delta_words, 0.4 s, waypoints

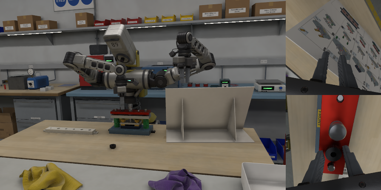R -127 323 1350, 0 100 -1, 11 -1 -99, 36. L 203 171 1221, 0 100 0, 90 0 44, 19. Base. Camera 467, -1 19 98, 100 4 0

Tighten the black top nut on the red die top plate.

R right 0 ccw 52 L near 1 cw 1 B500500500
